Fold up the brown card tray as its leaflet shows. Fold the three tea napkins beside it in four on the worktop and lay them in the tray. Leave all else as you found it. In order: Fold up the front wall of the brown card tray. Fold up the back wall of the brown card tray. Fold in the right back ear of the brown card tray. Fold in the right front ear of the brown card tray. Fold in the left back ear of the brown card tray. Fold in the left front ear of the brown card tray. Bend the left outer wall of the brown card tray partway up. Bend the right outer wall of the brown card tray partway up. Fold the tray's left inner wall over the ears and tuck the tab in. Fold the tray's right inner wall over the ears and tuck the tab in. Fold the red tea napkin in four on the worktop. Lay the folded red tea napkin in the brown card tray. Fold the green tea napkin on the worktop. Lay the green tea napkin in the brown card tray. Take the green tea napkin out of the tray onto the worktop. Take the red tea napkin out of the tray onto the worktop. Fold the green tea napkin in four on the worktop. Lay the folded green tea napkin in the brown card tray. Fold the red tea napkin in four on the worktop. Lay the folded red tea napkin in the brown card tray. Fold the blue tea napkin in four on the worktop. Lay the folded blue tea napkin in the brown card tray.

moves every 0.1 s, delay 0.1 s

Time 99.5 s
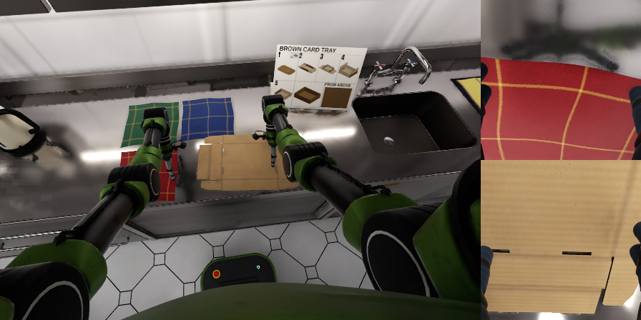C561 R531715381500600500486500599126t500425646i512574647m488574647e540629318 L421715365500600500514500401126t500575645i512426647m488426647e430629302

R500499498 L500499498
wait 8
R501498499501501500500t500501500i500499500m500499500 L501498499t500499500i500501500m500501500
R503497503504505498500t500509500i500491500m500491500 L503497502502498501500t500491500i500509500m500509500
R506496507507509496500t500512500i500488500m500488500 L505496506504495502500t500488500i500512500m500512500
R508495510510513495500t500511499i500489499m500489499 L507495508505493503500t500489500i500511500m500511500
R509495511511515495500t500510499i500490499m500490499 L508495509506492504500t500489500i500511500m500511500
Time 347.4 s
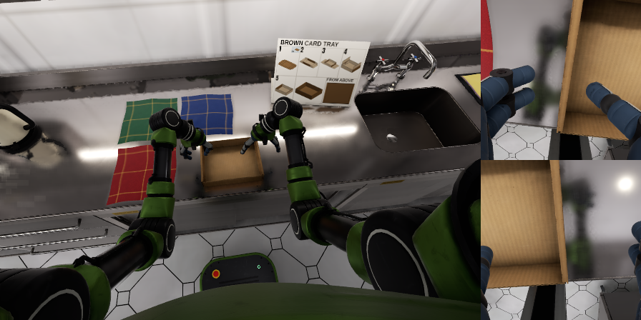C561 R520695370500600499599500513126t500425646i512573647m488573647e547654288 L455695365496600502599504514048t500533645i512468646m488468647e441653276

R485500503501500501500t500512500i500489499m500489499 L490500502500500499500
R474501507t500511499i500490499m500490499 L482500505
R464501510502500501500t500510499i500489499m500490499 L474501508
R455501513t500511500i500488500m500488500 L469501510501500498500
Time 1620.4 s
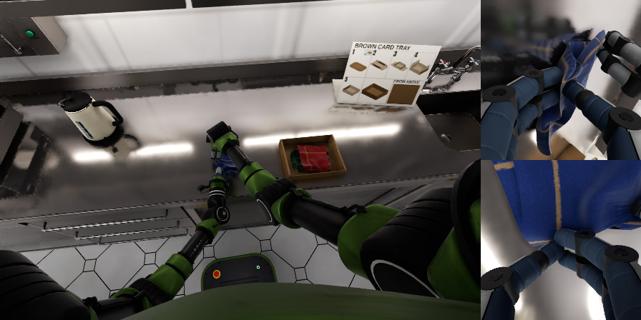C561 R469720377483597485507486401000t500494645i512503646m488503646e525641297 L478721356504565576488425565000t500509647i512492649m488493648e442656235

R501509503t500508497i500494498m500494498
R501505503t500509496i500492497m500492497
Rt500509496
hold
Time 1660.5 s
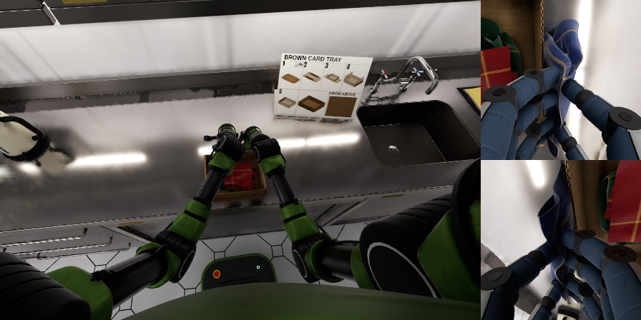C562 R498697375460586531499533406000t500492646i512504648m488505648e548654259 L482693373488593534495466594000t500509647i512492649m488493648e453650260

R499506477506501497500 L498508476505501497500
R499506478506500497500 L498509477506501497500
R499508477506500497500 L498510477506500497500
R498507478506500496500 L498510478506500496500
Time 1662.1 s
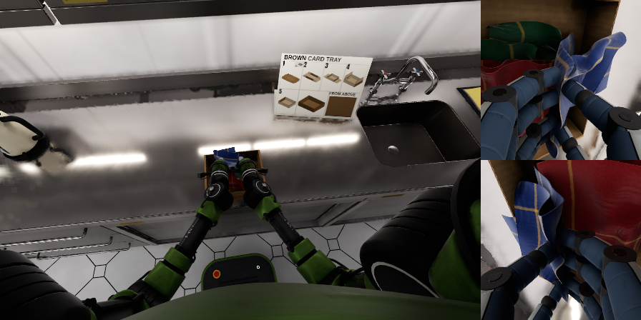C562 R496706351473582550503553415000t500492646i512504648m488505648e559653238 L480704350502585553491447584000t500509647i512492649m488493648e439654231

R499503486503500498500 L498505486503500497500
R499502486503500498500 L498504486
R499502487 L498504486502500498500
R499501488502500498500 L499503487502500498500
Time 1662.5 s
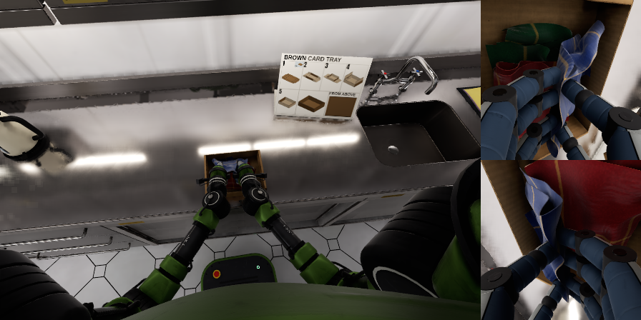C562 R495707347475581552504555417000t500492646i512504648m488505648e562653236 L480706346505583555490445583000t500509647i512492649m488493648e436654227

R499501488502500498500 L499504487502500498500
R499501488502500498500 L499503487502500498500
R500502488 L499503488
R500501491501500499500 L499502491501500499500
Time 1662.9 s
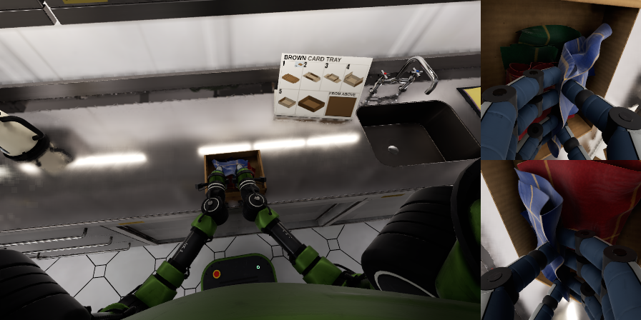C561 R495707344477581554506557418000t500492646i512504648m488505648e564652235 L479707342506582557488444582000t500509647i512492649m488493648e434653224

L499501494
hold
hold
hold
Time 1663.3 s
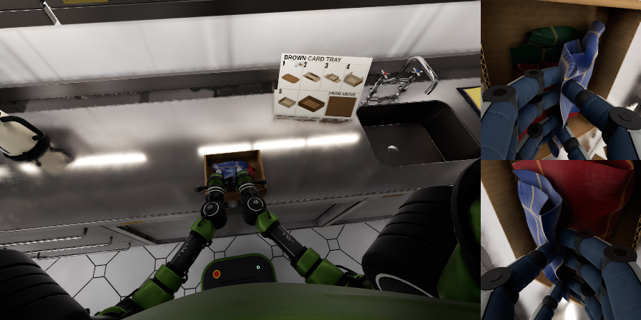C561 R495708342477581555506557418000t500492646i512504648m488505648e565652235 L479708340507581558488443581000t500509647i512492649m488493648e433653222

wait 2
R500500498
L500500498500499500500
R501501497499500499500 L500501497499499500500
R501501497 L500501496499499499500
R501501496498500499500 L500502495498499499500
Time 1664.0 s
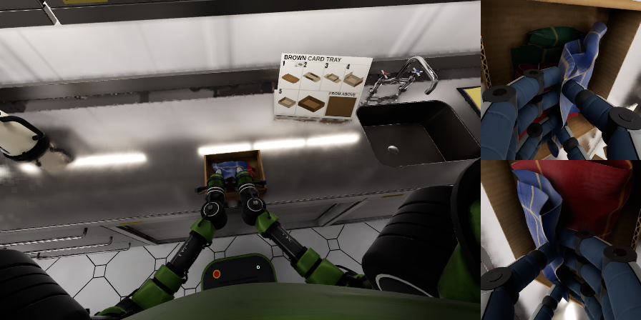C561 R495708342478581555506557418000t500492646i512504648m488505648e565652235 L479708340507581558487443581000t500509647i512492649m488493648e433653222

R501501496498500499500 L500501495
R501501496 L501501496498500499500
R501500496499500499500 L501501496
R500500497
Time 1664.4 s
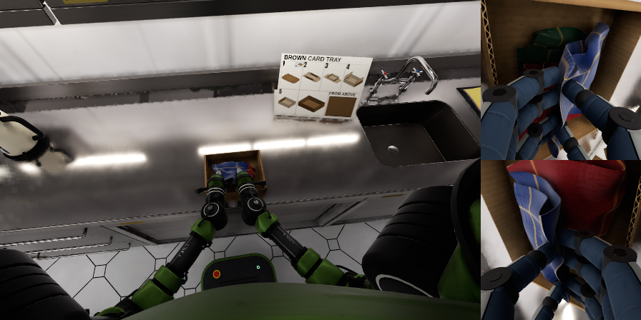C561 R495708341478582553507555417000t500492646i512504648m488505648e565652235 L479708339507582556486445582000t500509647i512492649m488493648e433653222

hold
hold
hold
hold
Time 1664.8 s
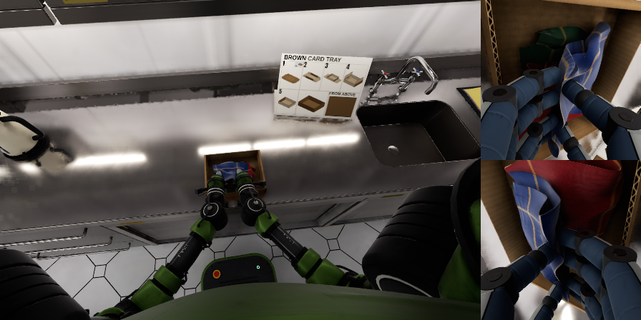C561 R495709340479582553507555417000t500492646i512504648m488505648e566652235 L479709338508583556486446583000t500509647i512492649m488493648e432653221

hold
Rt500511495i500491496m500490495 Lt500486493i500512494m500509495
Rt500502497i500501498m500499497 Lt500496496i500503496m500501497
Rt500492499i500511499m500510498 L499500499499500500500t500507498i500493498m500491499
Rt500488500i500514500m500513499 Lt500511499i500489499m500489500
Ri500513500m500513500 Lt500512500i500488499m500489500
R501499499499499500500t500494500i500507500m500507500 L500499499t500506500i500493500m500494500
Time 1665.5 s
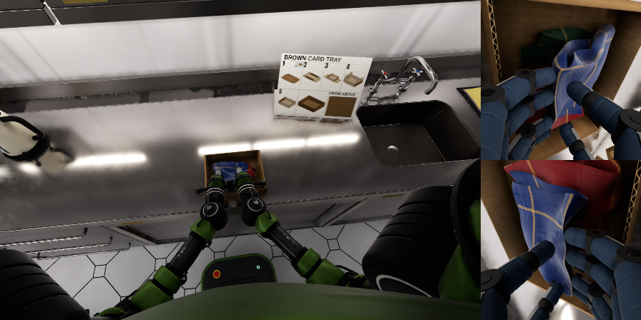C561 R495709340479582553507555417014t500483646i512515647m488514646e566652235 L479709338508583555486446583015t500517645i512485647m488485647e432653221

Li500498500
hold
R500499499
R500498498 L500498498
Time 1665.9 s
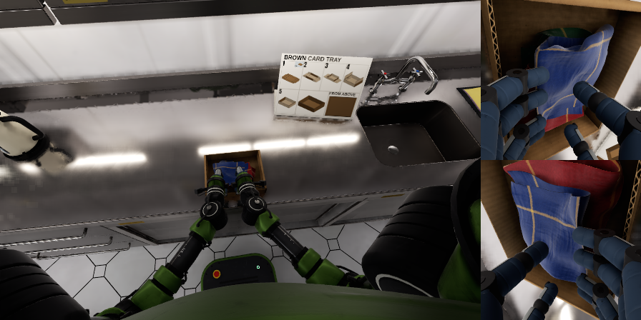C561 R495709340478583552508554416022t500480645i512519647m488519646e565652235 L479709338508583555486446583022t500520645i512481647m488481646e432653221

R500497497 L501496497
R500495496 L501495496
R500494495 L501494495
R501492495 L501493494
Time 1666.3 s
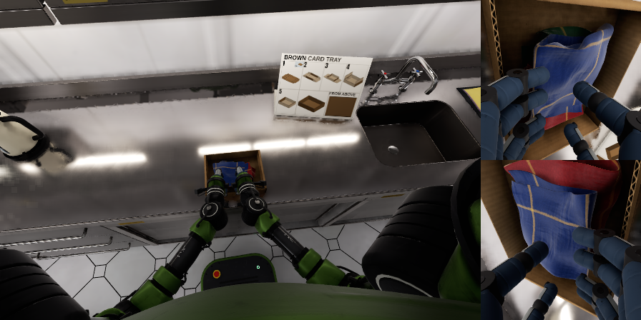C561 R495708340479583552508554416023t500480645i512519647m488519646e566652234 L479708337508583555486446583022t500520645i512481647m488481646e432653221

R501491494 L501491494
R501490493 L501489493
R501488492 L501488492
R501487491 L501487491
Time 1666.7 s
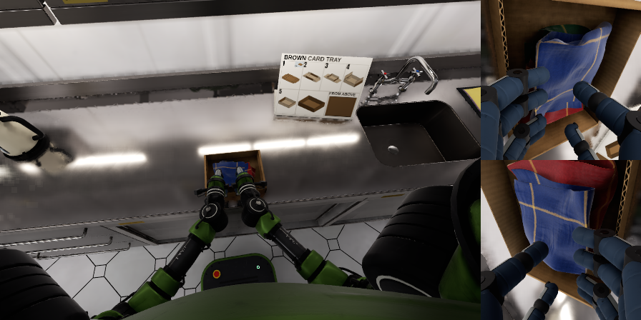C561 R496705338478583552508554416023t500480645i512519647m488519646e567651233 L480706336508583555486446583022t500520645i512481647m488481646e431653220

R501487490 L501487491
R501487490 L501486491
R501487491 L501487491
R501488492 L501488492
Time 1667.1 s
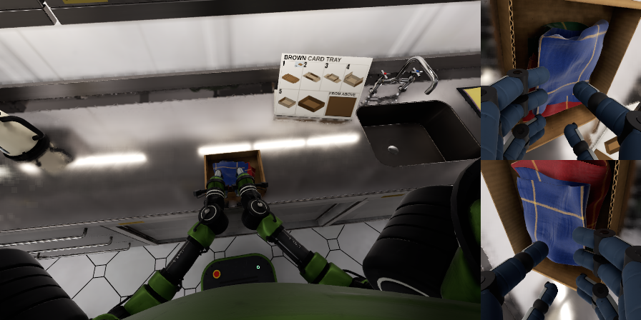C561 R496701335479583552508554416023t500479645i512519647m488519646e570650232 L480701333508583555486446583022t500520645i512481647m488481646e429652218

L501492494
hold
R500498498
hold
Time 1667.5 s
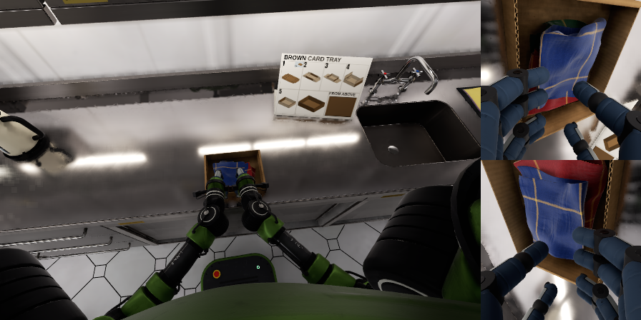C561 R496699334479583552508554416023t500479645i512519647m488519646e571650231 L480699332508583555486446583022t500520645i512481647m488481646e428652217

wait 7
R500498504t500492500i500509500m500509500 L500498504t500509500i500491500m500491500
R499497509498501500500t500483500i500517500m500517500 L499496509499500500500t500517500i500483500m500483500
R498495513497501500500t500476500i500524500m500524500 L498495513498500500500t500523500i500476500m500477500
R498495515497500500500t500474500i500526500m500527500 L498495515497500500500t500526500i500474500m500474500
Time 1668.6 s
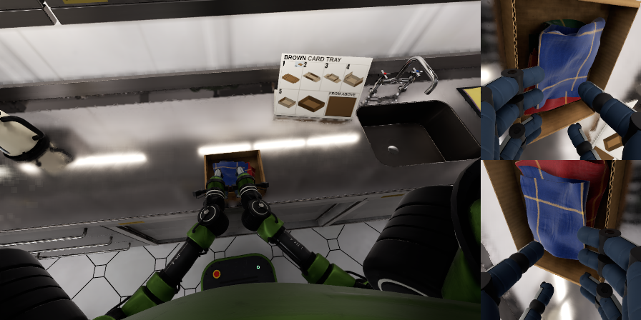C561 R496698335479583551508554416038t500472646i512527647m488526647e571650231 L480698333508583555486447583038t500528646i512474647m488473647e428652218

R498494516497500500500t500473500i500527500m500528500 L498495516496500499500t500527500i500473500m500473500
R498495517496500500500t500480500i500520500m500520500 L498495517496499499500t500520500i500479500m500479500
R497494518496500499500i500512499 L497495518496500499500i500488499m500488499
R497494519496500499500 L497494519496500500500
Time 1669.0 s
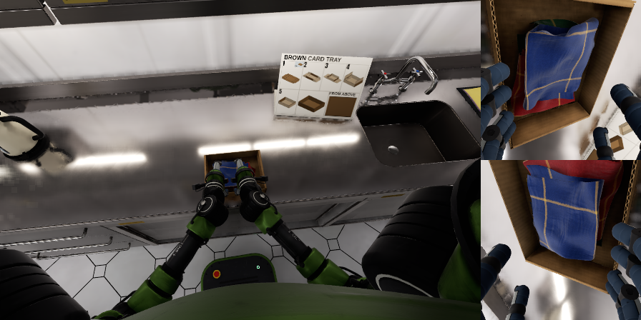C561 R495697339479585548508551414101t500440646i512558647m488559647e566651233 L479697337508585551486450585101t500560646i512442648m488442647e432653220

R497494520496500499500 L496494520496500500500
R497495522495500499500 L496494522496500500500
R497495524495500499500 L496495523495500499500
R497496525494500499500 L496495525495500499500
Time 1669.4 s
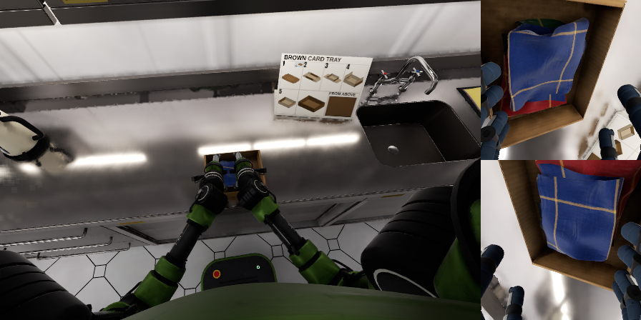C561 R495695346480587544508547412110t500436646i512563647m488562647e561653238 L478696344508588548486454588109t500564646i512437647m488437646e436654225

R497496526494500499500 L496496526494500499500
R496496527494500500500 L496496527494500500500
R496497528494500500500 L495496528494500500500
R496497528494500499500 L495497529494500499500
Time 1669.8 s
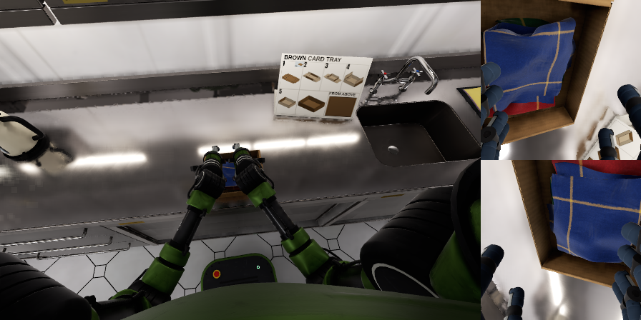C562 R494694354480590538508541409110t500436646i512563647m488562647e555654245 L477695352509590542485460590109t500564646i512437647m488437646e440654233

R496498528494500499500 L495497529494499499500
R496498529494501499500 L495498529494500499500
R496499529494501499500 L495499528494500500500
R496500528494500499500 L495501528494500500500
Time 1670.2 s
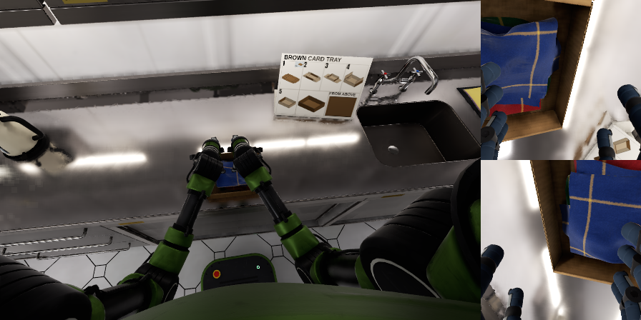C562 R492694363481593532508534406110t500436646i512563647m488562647e549654254 L476694361510593536485466593109t500564646i512437647m488437646e444654243

R496501527494500499500 L496502527494500500500
R496502526494500499500 L496502526495500499500
R497503525495500499500 L496503525495500499500
R497503524495500499500 L496503523495500499500
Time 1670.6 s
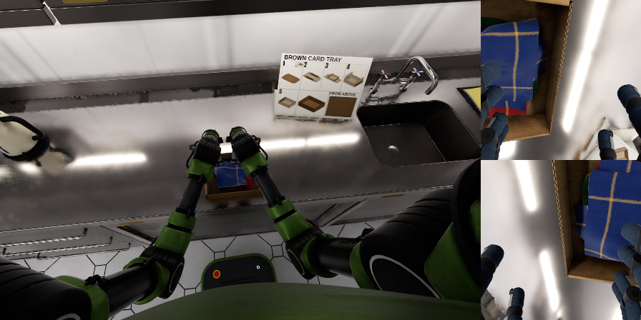C562 R491695371482595526508528404110t500436646i512563647m488562647e543653264 L474695369510595530485472595109t500564646i512437647m488437646e447652253

R497503522496500499500 L496503522495499500500
R497503521496500499500 L496503521496499500500
R498504519496500499500 L497504519496500500500
R498504518496500499500 L497504518496500500500
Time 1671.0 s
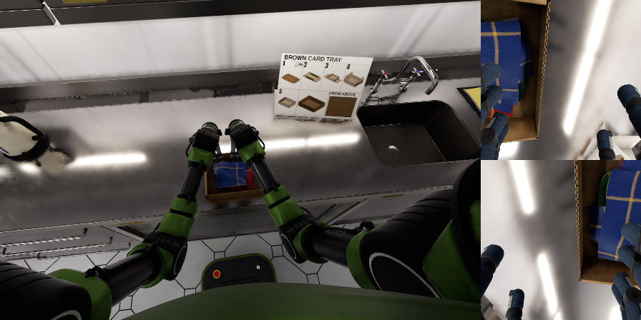C562 R490696379483596521509523403110t500436646i512563647m488562647e540651272 L473696377510596525484477596109t500564646i512437647m488437646e449650262

R498504517496500499500 L497504516496500500500
R498504516 L497504516497500500500
R498504514497501500500 L497504514497500500500
R498503513497501500500 L498503513
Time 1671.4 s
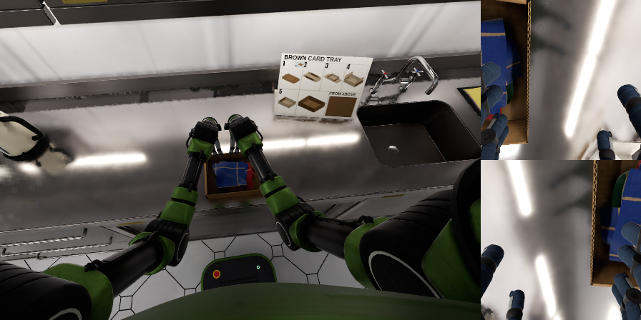C562 R490698384484597517509518402110t500436646i512563647m488562647e537649279 L472698382510597520484482597109t500564646i512437647m488437646e450647269

R499502509 L499502509498500500500
R499501505
hold
hold
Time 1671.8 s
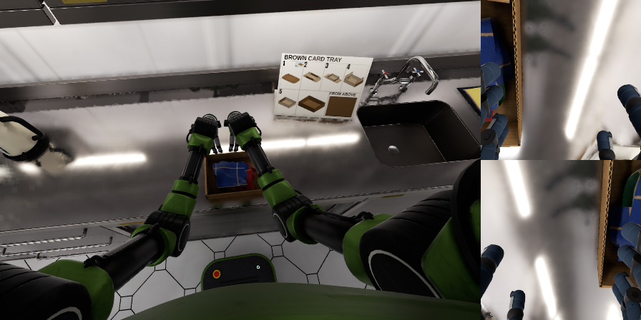C561 R494698392484598514509515402110t500436646i512563647m488562647e540646287 L477698389510598518484484597109t500564646i512437647m488437646e455645277

hold
R498500499500499500500t500495500i500505500m500506500 L497499496501500500500
R496502500t500489499i500510500m500512499 L494499494501500501500
R493503501500499501500i500510500 L492500491501500502500
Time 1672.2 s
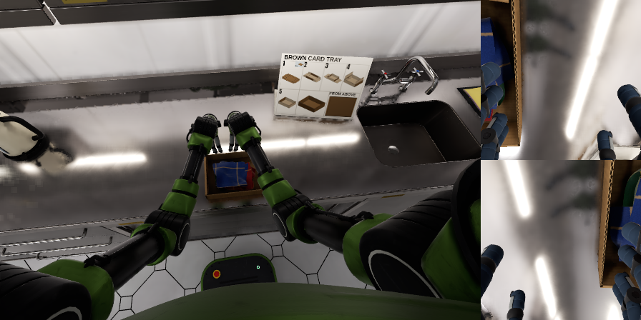C562 R489699388484598514508516402113t500434646i512564647m488564647e535647284 L472699386511598518484484597109t500564646i512437647m488437646e450645274

R492504501500499501500t500495500m500505500 L491499489502500503500
R491505501500498502500 L490500487
R491506501500498502500 L489500486502500503500
R491507501499498502500 L489500485502500503500
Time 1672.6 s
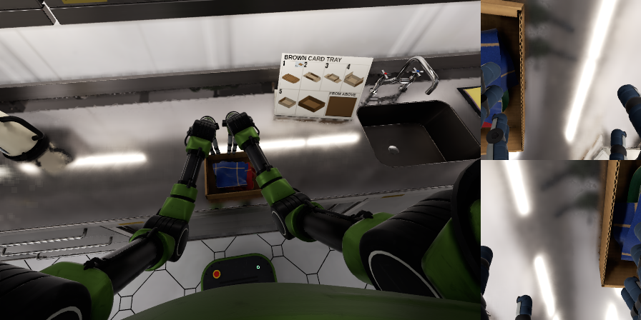C561 R491700393483598514510515402126t500425645i512574646m488574646e539646289 L474698387508598519484482597109t500564646i512437647m488437646e454646274

R492507501499498502500 L488501484502500504500
R492508501499498503500 L488501484502500504500
R493510501 L488501483502500504500
R494511500499498503500 L489501483503500504500
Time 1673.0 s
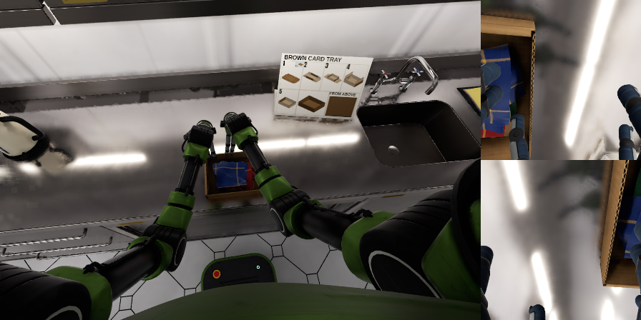C562 R484703390481597512511515402126t500425646i512574647m488574647e534645287 L465699379505598521485480597109t500564646i512437647m488437646e448649265

R496511500 L489502483503500505500
R497511499 L490502484503500505500
R497511499 L491502485502501505500
R498511498 L492503486502500503500
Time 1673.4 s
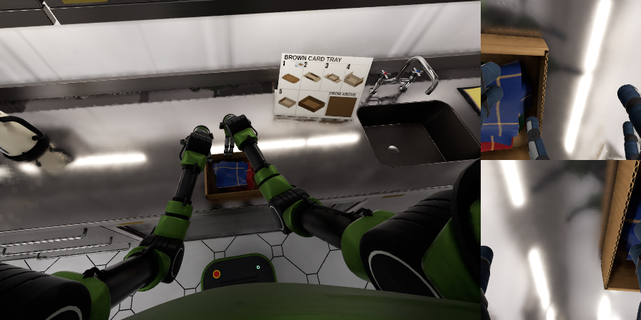C562 R482706390478597511513514402126t500425646i512574647m488574647e533645288 L462700374500597524486476596109t500564646i512437647m488437646e446651258

R498511499 L493504487501500502500
R499510499 L494506488501500501500
R499509499 L496507489
R499508498 L497508491
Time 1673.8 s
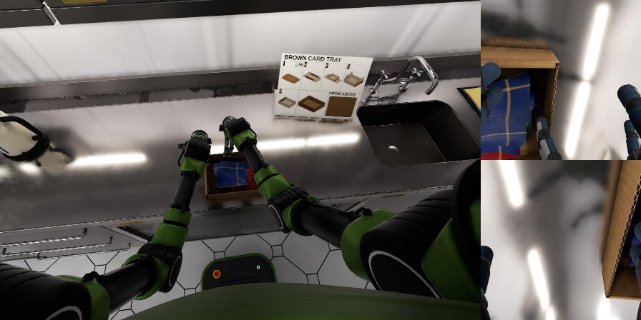C562 R482710390478597511513514402126t500425646i512574647m488574647e533644289 L459701370498597526487474596109t500564646i512437647m488437646e445652254

R500508498 L497508492
L498506494
hold
hold
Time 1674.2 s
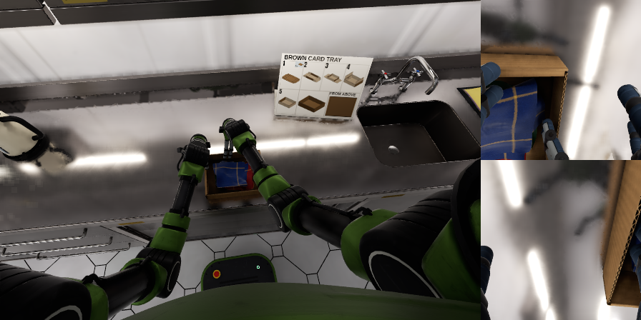C562 R482713390478597511513514402126t500425646i512574647m488574647e532644289 L458704368497597526488474596109t500564646i512437647m488437646e445653251

hold
hold
L498500499
L495500498
L493500498
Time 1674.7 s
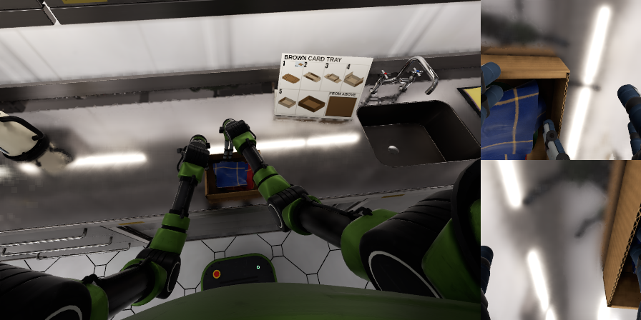C562 R482713390478597511513514402126t500425646i512574647m488574647e532644289 L458704367497597526488474596109t500564646i512437647m488437646e445653251

L493500498
L493501498
L494502498
L496502498
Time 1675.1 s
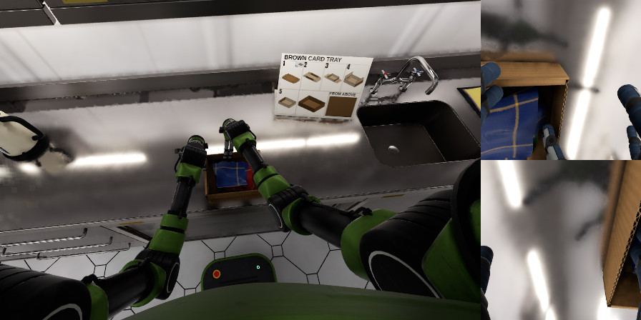C562 R482713390478597511513514402126t500425646i512574647m488574647e532644289 L456705367497596526488474596109t500564646i512437647m488437646e444653250

L498502498
L499502499
L500502499
L500502499
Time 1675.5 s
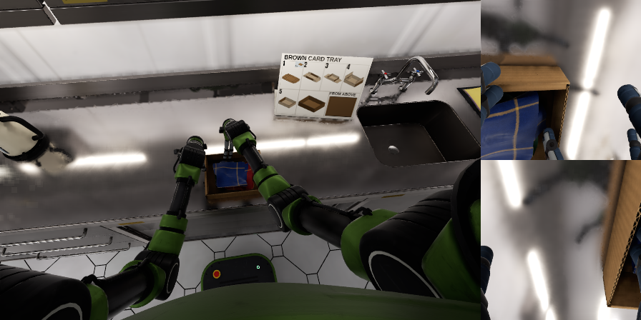C562 R482713390478597511513514402126t500425646i512574647m488574647e532644289 L455706367497597526488474596109t500564646i512437647m488437646e444653250

L500502499
hold
L500503499
L500499499
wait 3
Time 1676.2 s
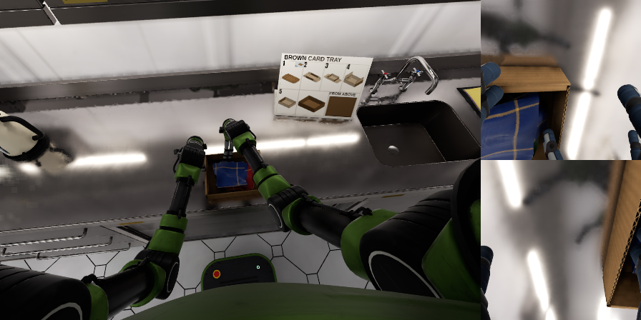C562 R482713390478597511513514402126t500425646i512574647m488574647e532644289 L455706367498597526488474596109t500564646i512437647m488437646e444653251

Lm500500501
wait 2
R500502499
R500505499
R500507499 L500500499
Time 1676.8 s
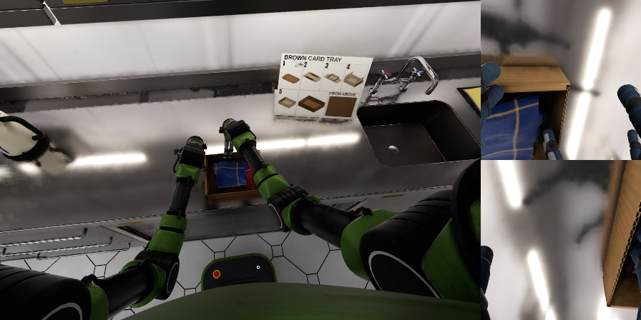C562 R482713390478597511513514402126t500425646i512574647m488574647e532644289 L455706367497597526488474596109t500564646i512437647m488437647e444653250

R500507499 Lm500499500
R501507499
R501506499
R501506499 Lm500499499
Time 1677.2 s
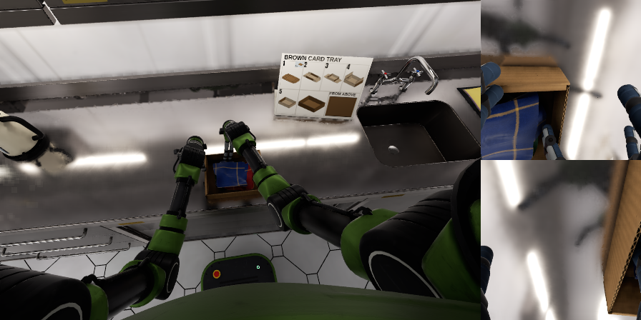C562 R481716390478597511513514402126t500425646i512574647m488574647e532644290 L455706367497597526488474596109t500564646i512437647m488437647e444653250

R500506499
R500505499
R500504499
R500504499
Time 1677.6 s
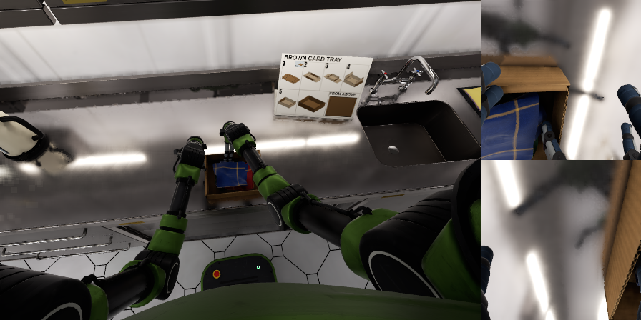C562 R482718390478597511513514402126t500425646i512574647m488574647e532643290 L455706367497597526488474596109t500564646i512437647m488437646e444653250

R500503499
R500502499
R500501499
R500502499
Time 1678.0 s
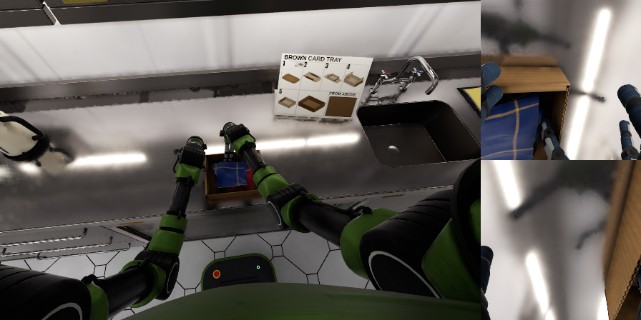C562 R482719390478597511513514402126t500425646i512574647m488574647e532643291 L455706367497597526488474596109t500564646i512437647m488437646e444653250

hold
Lm500499500
R501501499
R501501499
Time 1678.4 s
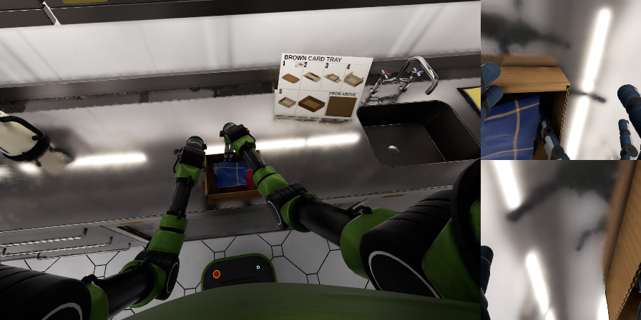C562 R481720390478597511513514402126t500425646i512574646m488574647e531643291 L455706367497597526488474596109t500564646i512437647m488437646e444653250

R501501499i500499500
R500501499
R500501499
R500501499
